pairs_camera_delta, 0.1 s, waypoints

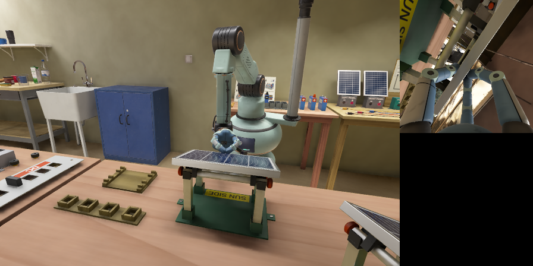R 82 64 670, -7 32 -94, 7 -94 -33, 11, tips 0 -22 147, 5 7 141, -7 7 141. Base. Camera 416, 1 -95 -32

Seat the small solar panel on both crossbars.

position x=+0 y=+14 z=+5 rotation rx=+0.3 ry=+0.1 rz=+0.7 grip=-11 thumb thumb_x=+0 thumb_y=+16 thumb_z=-8 index index_x=-4 index_y=-7 index_z=-3 middle middle_x=+5 middle_y=-6 middle_z=-3 | base forward=+0 left=+0 turn_left=+0.0
